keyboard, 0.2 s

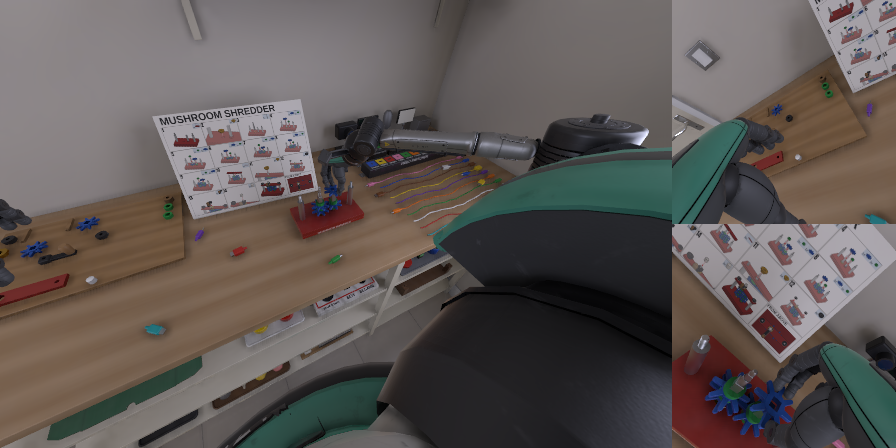R 1 418 534, 0 100 0, -57 0 82, 31, tips 14 20 125, 24 66 126, 6 66 125, -10 40 62, -21 40 56. L -435 250 182, 0 100 0, 60 0 -80, 96, tips 15 12 123, 21 -106 124, 4 -106 125, -13 -107 122, -28 -104 102. Base. Head -37 46. Camera 529, 1 74 68, 100 -2 0

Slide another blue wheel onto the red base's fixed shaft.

R> f2 s1 q1 x14
